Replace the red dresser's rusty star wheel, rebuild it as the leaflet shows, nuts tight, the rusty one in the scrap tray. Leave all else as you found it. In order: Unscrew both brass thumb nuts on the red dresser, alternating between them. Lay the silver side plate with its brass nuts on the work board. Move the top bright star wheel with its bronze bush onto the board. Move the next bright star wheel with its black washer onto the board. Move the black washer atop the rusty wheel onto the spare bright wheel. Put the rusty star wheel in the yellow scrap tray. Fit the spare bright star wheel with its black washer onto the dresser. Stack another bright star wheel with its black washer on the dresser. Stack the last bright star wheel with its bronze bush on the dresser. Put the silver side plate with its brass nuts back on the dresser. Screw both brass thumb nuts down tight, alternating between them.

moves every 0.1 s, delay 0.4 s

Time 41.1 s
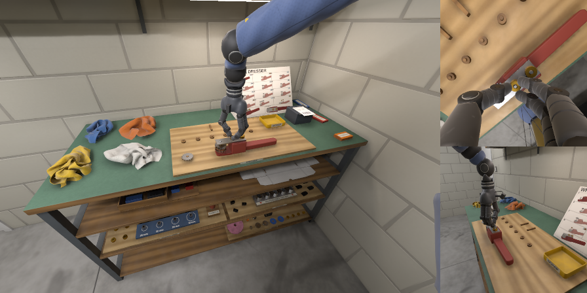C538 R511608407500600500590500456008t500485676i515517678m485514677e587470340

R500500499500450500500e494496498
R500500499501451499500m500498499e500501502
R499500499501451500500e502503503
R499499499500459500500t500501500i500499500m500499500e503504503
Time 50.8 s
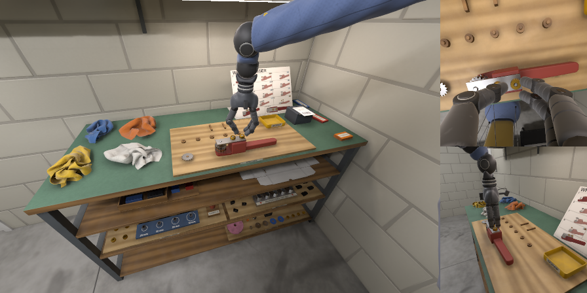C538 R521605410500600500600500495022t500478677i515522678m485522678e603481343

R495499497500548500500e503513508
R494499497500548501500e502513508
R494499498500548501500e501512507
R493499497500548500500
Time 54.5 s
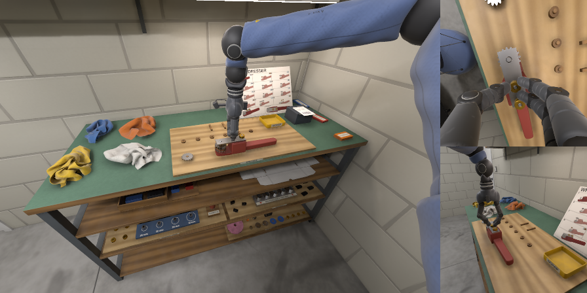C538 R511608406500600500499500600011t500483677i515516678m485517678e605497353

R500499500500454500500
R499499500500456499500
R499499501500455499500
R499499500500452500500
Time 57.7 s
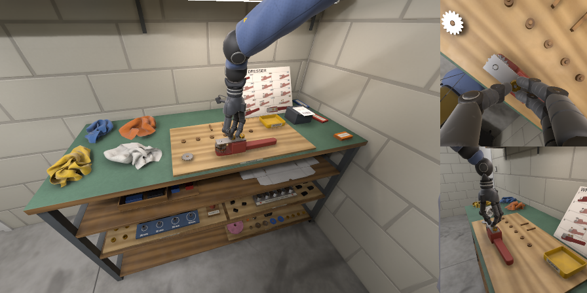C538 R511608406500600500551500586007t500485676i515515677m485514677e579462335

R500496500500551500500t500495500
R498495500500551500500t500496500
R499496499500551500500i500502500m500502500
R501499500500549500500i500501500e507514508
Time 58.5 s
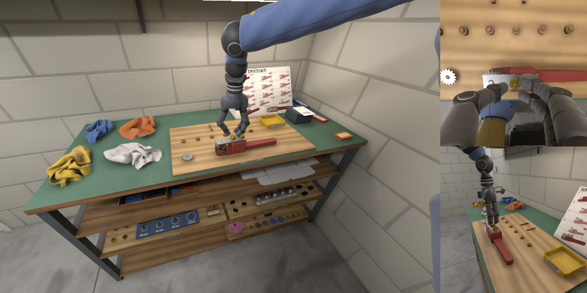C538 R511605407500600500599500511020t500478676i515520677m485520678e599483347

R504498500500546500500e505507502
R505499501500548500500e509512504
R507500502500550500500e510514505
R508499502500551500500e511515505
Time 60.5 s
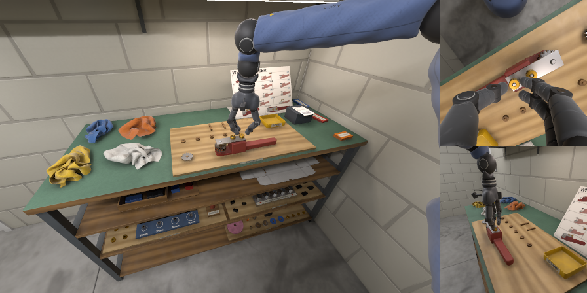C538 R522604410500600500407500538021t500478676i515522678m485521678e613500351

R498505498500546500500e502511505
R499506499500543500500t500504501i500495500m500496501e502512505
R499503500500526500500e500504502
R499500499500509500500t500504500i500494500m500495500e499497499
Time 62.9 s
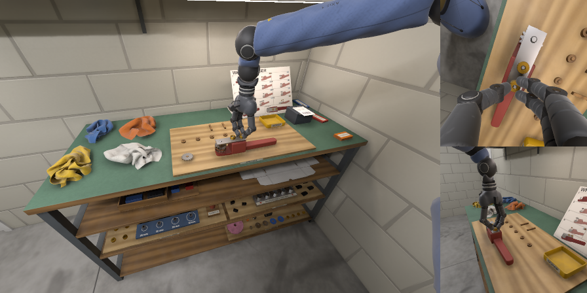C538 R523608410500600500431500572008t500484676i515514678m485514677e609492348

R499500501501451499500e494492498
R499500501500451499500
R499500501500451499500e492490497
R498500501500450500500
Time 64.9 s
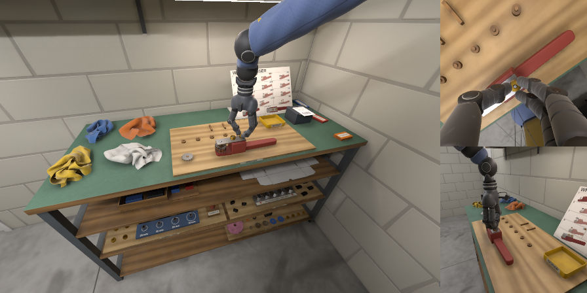C538 R522608410500600500596500473006t500486676i515515678m485514677e590467337

R499500499500451499500e502503503
R499500499501450499500e502503502
R499499499501456500500i500498500m500499500e503503502
R499497499500473500500t500501500i500499500e505505503
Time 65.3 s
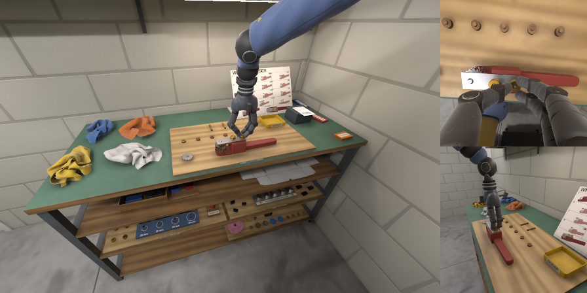C538 R522608410500600500590500544006t500485676i515514678m485513677e588465336

R498496499500495500500t500499500i500501500m500501500e512513508
R498494500500522500500t500497500i500503500m500502500e523523513
R498492500500542500500t500496500i500505500m500504500e523524513
R499494499500550500500t500495500i500505500m500504500e516519511
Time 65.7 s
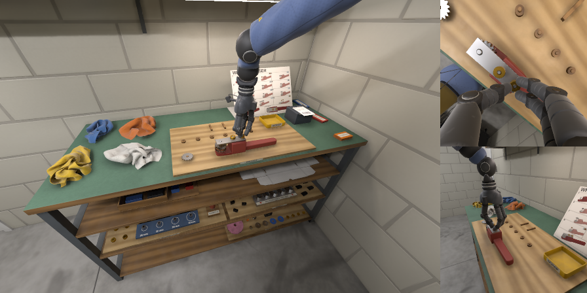C538 R522607410500600500549500587006t500485675i515514678m485514678e589466335

R497495499500552500500t500496501i500505500m500505500e511515509
R496496499500551500500t500496501e508515510
R495498499500550500500m500503500e507516510
R494499499500549500500e506516510
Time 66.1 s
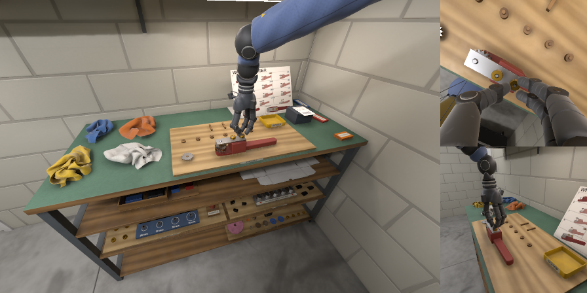C538 R522605410500600500579500561012t500482676i515517678m485516678e596472338

R492499498500548500500e504515510
R491499497500548500500e503514510
R490499497500549500500e502514511
R490499497500549500500e502514510
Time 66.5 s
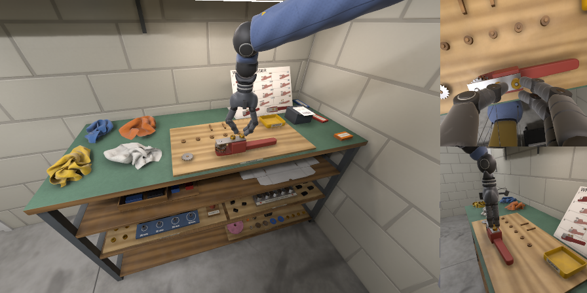C538 R520605410500600500598500481021t500478676i515521678m485521678e601479343

R490499497500549500500e501515510
R491499497500550500500e501515509
R491499497500549500500e501514509
R492499497500549501500e502513508
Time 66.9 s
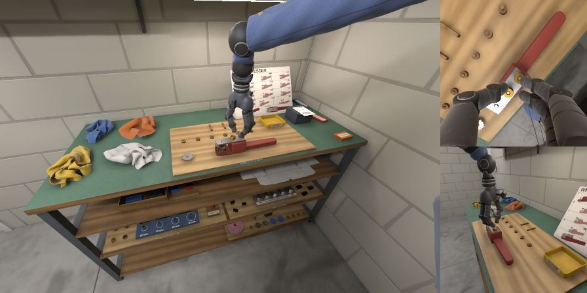C538 R517605409500600500569500427021t500478677i515521678m485521678e602483345

R494499496500549500500
R496499497500548500500
R497498498500549500500e504513507
R499499498500549501500
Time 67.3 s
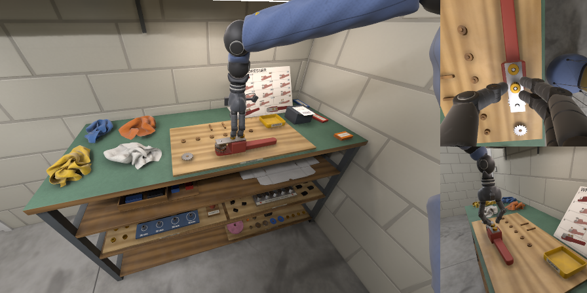C538 R513605408500600500493500400021t500478677i515521678m485521678e603489349

R500501498500549500500e505513506
R500503498500549500500
R499504498500549500500e503514506
R499505497500550500500e504515506
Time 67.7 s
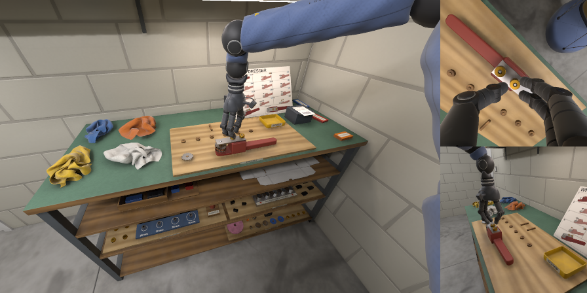C538 R512605407500600500429500430021t500478677i515521678m485521678e604494352

R499505497500542500500t500505500i500495500m500496500e503512505
R499503498500522500500e501503502
R499500499500506500500t500505500i500495500
Rt500500501i500499500m500496500e499497499
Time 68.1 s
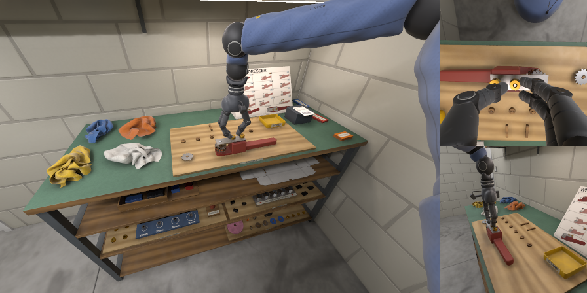C538 R512606407500600500401500487021t500478677i515521678m485521678e606498353

Rt500499500m500496500
Rt500501499m500501500
Rt500506498i500497499m500499499
Rt500507498i500496499m500498499
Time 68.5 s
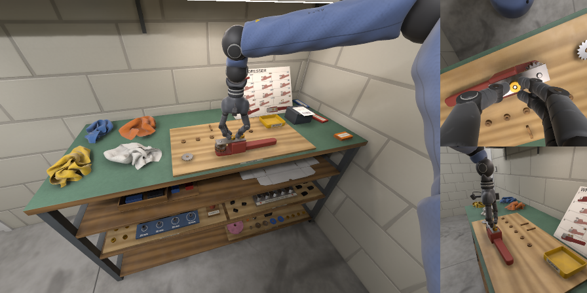C538 R512608407500600500401500516014t500481677i515517678m485518678e606499354

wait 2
R499499499500480500500i500496498m500497499
R499499500500459500500e497494498
R498499500500451500500i500497499
R498499500500451500500e495491497
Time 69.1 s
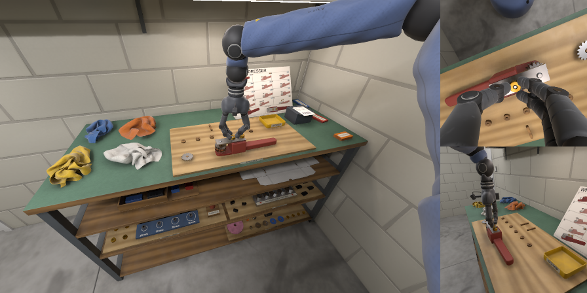C538 R512608407500600500401500515011t500483676i515516678m485517678e605499354

R498499500500450500500m500499500
R498499500501451500500
R498500500501450500500e494490496
R498500500501450499500
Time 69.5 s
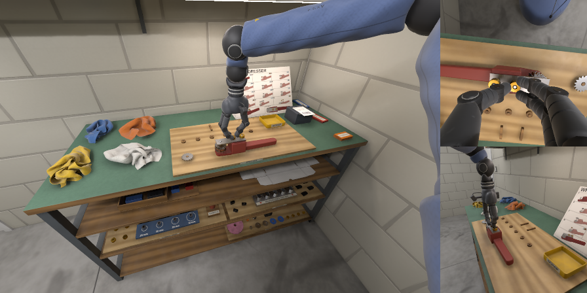C538 R512608407500600500409500460009t500484676i515514677m485515677e604496353

R497500499500450499500
R498500499500451500500t500504499e493491496
R498500499500451500500
R498500498500450500500
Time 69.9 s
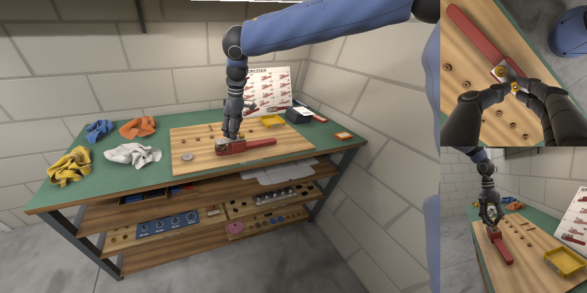C538 R512608408500600500460500409008t500484676i515515677m485515677e602491351

R498500498500450500500e493489496
R498500497501450500500
R498500497501450499500
R499500497500449499500e490488494
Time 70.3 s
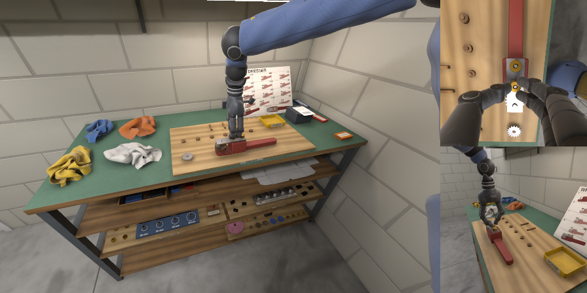C538 R511607408500600500531500405008t500485676i515515677m485515677e599486349

R499500497500450500500
R499500497500451500500
R500500498500451500500e490488494
R500500498500449499500
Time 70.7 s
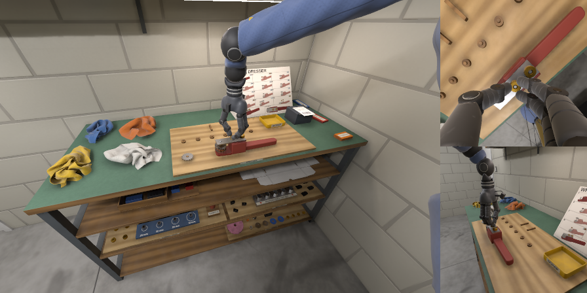C538 R511608407500600500592500460008t500485676i515515677m485515677e594479345

R500500498500448499500
R500500498500448500500
R501500498500448500500e489488492
R501500498500455500500i500497500
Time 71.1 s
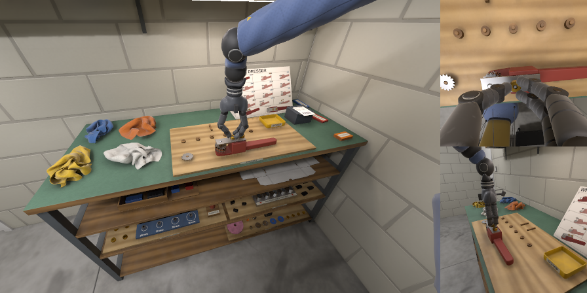C538 R511608407500600500595500532008t500485676i515515677m485515677e589472342

R500498499500474500500t500500499i500501500m500501500e497497498
R499496499500497500500t500495500i500505500m500504500e512511507
R499495499500523500500t500492501i500507501m500506501e532536522
R499493499500542500500t500493501i500506501e536543525
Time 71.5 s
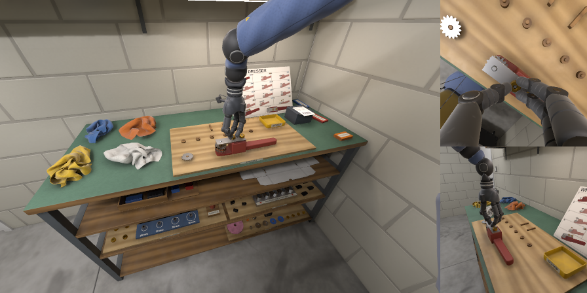C538 R511608407500600500555500583007t500485676i515514677m485515677e586468339

R500494500500549500500e522531517
R498495500500550500500e510519511
R497496499500549500500e506515509
R499498500500550500500e507515508
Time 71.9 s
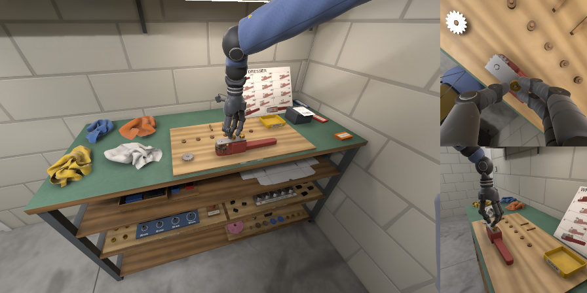C538 R511606407500600500562500578017t500480676i515519678m485519678e591473342

R502499501500550500500
R504499502500551500500
R504499501500551500500e506510505
R504499501500548500500e504505502
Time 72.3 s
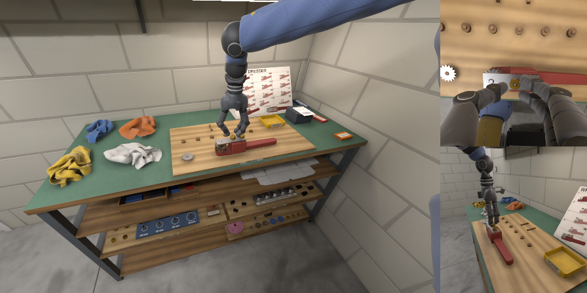C538 R511605407500600500599500517021t500477677i515521678m485521678e598482346

R504498501500545500500e505507503
R505499501500546500500e508512504
R506499501500549500500e509514505
R507499501500551500500e510514505
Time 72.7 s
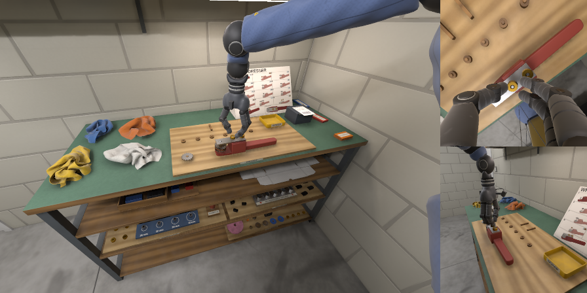C538 R513605408500600500579500438021t500477677i515521678m485521678e602488348

R507498501500552500500e510514504
R507499500500551500500e509514504
R506499500500551500500e509514504
R506498501500550500500e509513504
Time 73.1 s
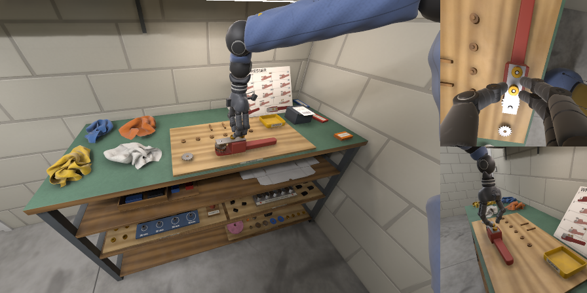C538 R516605409500600500528500404021t500477677i515521678m485521678e605491349

R506499500500550500500e508513504
R506499499500550500500e508512503
R505499499500550500500e507512503
R504499499500550500500e506512503
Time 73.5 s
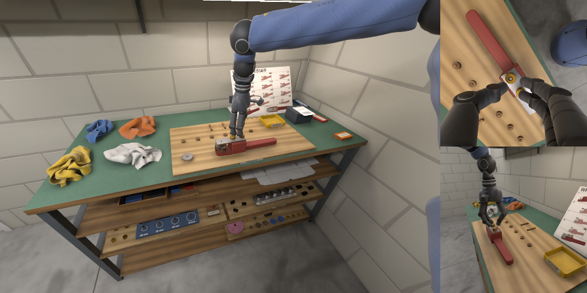C538 R519605410500600500454500411021t500477677i515521678m485521678e609496351

R503499499500549500500e504505500
R502498499500547500500e500495497
R501498498500545500500e501497498
R500498498500546500500
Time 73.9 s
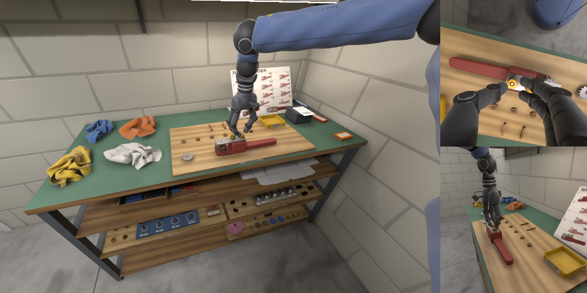C538 R522605410500600500406500465021t500477677i515521678m485521678e612500352

R500500498500548501500e504511504
R499500499500548501500e501502501
R499501498500546500500e498494498
R497502498500544500500
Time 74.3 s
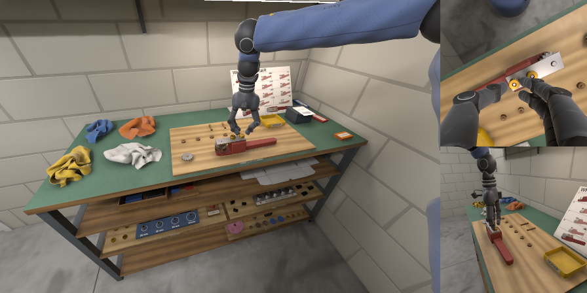C538 R523605410500600500409500541021t500477677i515521678m485521678e613501351

R497504498500545500500e502510504
R499506499500546500500e504513505
R499505499501540500500t500505500i500495500m500495500e503510504
R498502498501523500500e501502501
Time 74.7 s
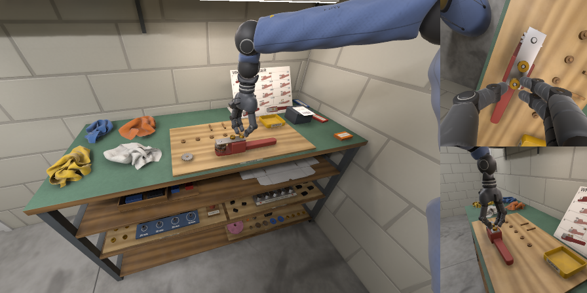C538 R522606409500600500449500586021t500477677i515521678m485521678e613500351

Rt500505500i500494500m500494500
R499498499t500500499i500499500m500494500
Rt500504499i500497499m500497499e500500500
Rt500507497i500495497m500495497
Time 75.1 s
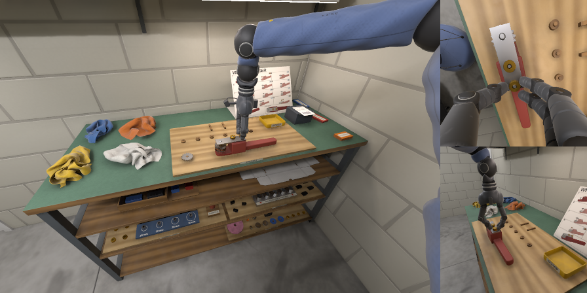C538 R522608409500600500506500600017t500479677i515519678m485519678e613504352

Rt500508497i500495498
Rt500506498i500497499m500496498
Rt500505498m500498499
hold
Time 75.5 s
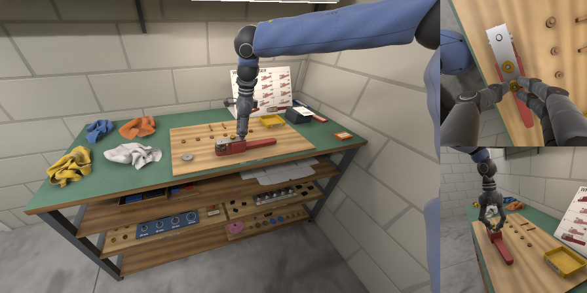C538 R522608409500600501508499600013t500481677i515517678m485516679e613503352

hold
R499499499500480500500e494483493
R500499499500460500500e492477491
R500498499500451500500
R501499500500451500500e496491496
R501499500500450499500t500503499m500498500
R500499500500450499500e494490497
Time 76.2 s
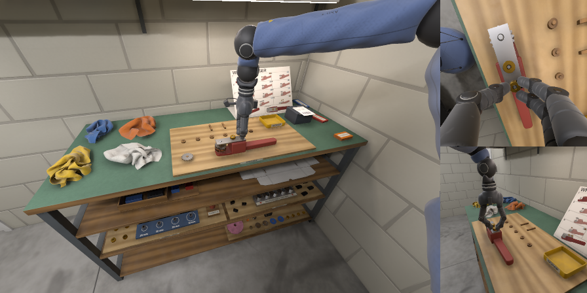C538 R522608409500600500498500600012t500482676i515516678m485516677e612499351

R500500500500451500500
R500499500500453500500e500499500
R500500500500455500500
R499500500500454499500i500497499e495494499
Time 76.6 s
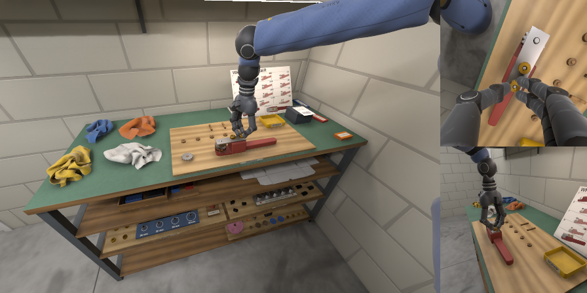C538 R523608410500600500426500567009t500483676i515516678m485515677e609491348

R499500500501451499500
R499500500501450499500e492490496
R499500501500450500500
R498500500500450500500e490489496
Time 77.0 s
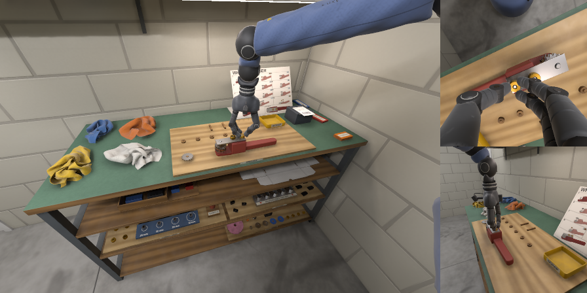C538 R523608410499600500400499504009t500484675i515516678m485514677e608489347

R498500500500450499500
R498500500501450499500
R498500500501451500500e491489496
R498500499500450500500
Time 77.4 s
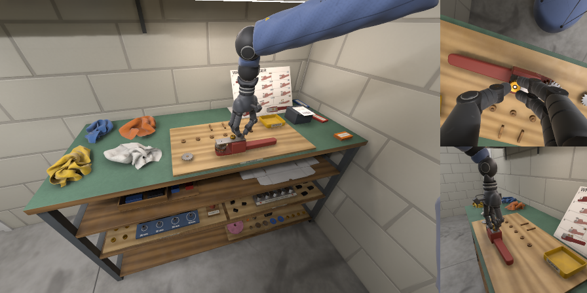C538 R523608411500600500418500443009t500484675i515515678m485514677e606485345

R498500499500450499500
R498500499501450499500e488488495
R498500499501450500500
R498500498500449500500e487487494
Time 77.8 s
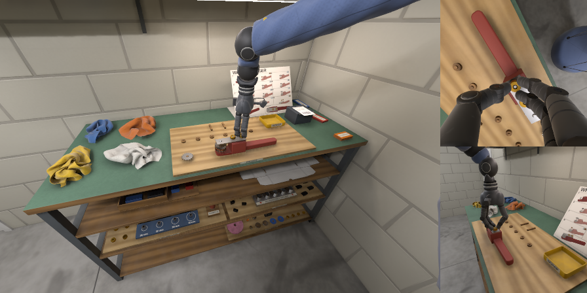C538 R522608411500600500487500401009t500484675i515516678m485515677e600478342

R499500498500448500500
R499500498501447500500
R499499498501461500500t500501500i500499500m500499500
R499498499500482500500t500496500i500503500m500504500
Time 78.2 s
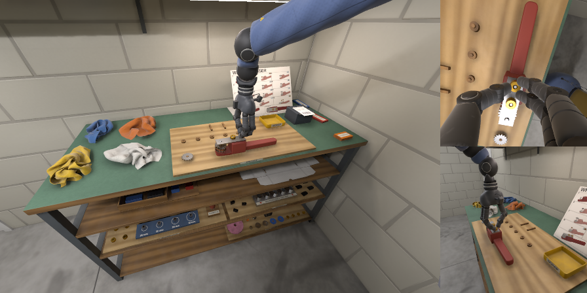C538 R522608411500600500550500413008t500484675i515516678m485515677e596474340

R499496499500496500500t500491501i500508500m500508500e504506504
R499494499t500491501i500509500m500509500e509509505
R499491499t500493501m500507501e509508504
R499489499t500498501i500502501m500503501e507506503
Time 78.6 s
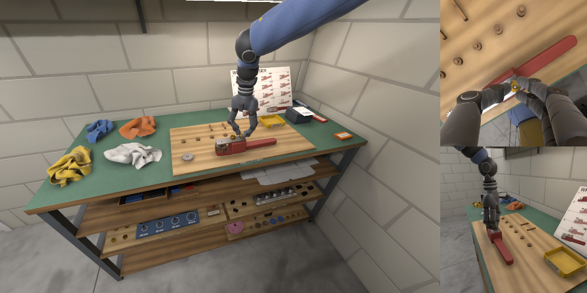C538 R522608411500600500595500469009t500484675i515515678m485515677e591468337

R497491498500513500500t500491500i500508500m500509500e518521512
R495495497500532500500t500484500i500516500m500516500e527539522
R494499497500545500500t500477500i500523500m500523500e521537521
R492499496500549500500t500474500i500527500m500527500e508523514
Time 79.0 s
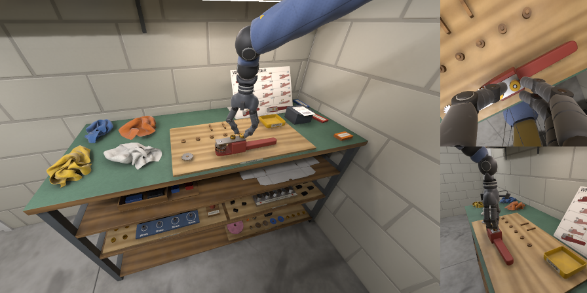C538 R522606410499600500595501470026t500475676i515524678m485523678e594470337

R489497495500549500500t500473500i500528500m500528500e500514511
R487497494499547500500t500473500i500528500m500528500e498513510
R487498495499546500500t500472500i500528500m500527500e498513510
R488498496500545500500i500520500m500520500e498512510
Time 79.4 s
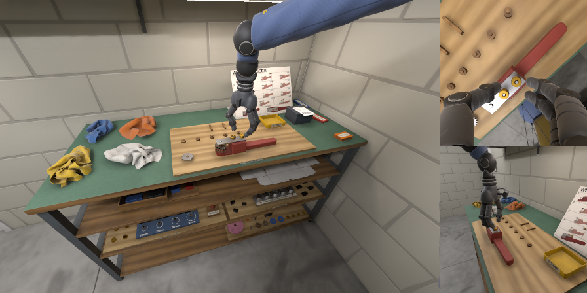C538 R520604410499600500576501435055t500460677i515538678m485538678e603481343

R489498496500544500500t500488500i500514499m500514499e496505506
R490498495500545500500t500492499e495504505
R490497495500545500500e498508506
R491498496500547501500t500498500e500512508
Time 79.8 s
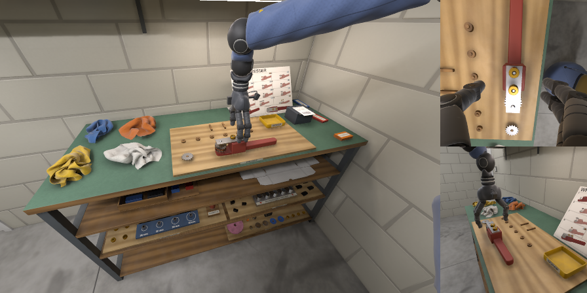C538 R516603408500600500516500401124t500426677i515573679m485572679e603485347

R492499497500548501500e501513508
R494499497500549500500t500501500e501513508
R494498497500544500500e500511507
R496501498500527500500e499505504
